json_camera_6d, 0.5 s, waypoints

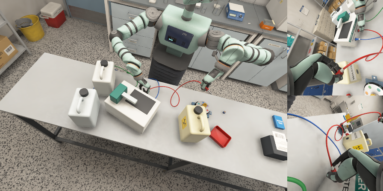R -2 -17 954, -21 72 66, 92 38 -12, 11, tips 13 23 104, 13 55 106, 6 36 62. L 319 -42 741, 13 59 80, 81 -53 26, 10, tips 13 -27 105, 21 -49 106, 6 -50 105. Base. Camera 853, 11 -52 -85
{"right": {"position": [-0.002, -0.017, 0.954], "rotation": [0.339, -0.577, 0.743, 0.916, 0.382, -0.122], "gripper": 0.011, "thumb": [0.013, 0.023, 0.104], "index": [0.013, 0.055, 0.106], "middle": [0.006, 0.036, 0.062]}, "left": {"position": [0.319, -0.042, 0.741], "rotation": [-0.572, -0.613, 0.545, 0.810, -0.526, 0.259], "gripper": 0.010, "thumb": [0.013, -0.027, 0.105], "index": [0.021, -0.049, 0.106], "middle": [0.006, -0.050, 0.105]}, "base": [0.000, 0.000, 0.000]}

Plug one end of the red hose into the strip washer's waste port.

{"right": {"position": [-0.002, -0.017, 0.954], "rotation": [0.339, -0.577, 0.743, 0.916, 0.382, -0.122], "gripper": 0.002, "thumb": [0.013, 0.029, 0.104], "index": [0.013, 0.050, 0.105], "middle": [0.005, 0.036, 0.062]}, "left": {"position": [0.319, -0.042, 0.741], "rotation": [-0.572, -0.614, 0.545, 0.810, -0.526, 0.258], "gripper": 0.000, "thumb": [0.015, -0.041, 0.100], "index": [0.019, -0.039, 0.103], "middle": [0.005, -0.045, 0.103]}, "base": [0.000, 0.000, 0.000]}
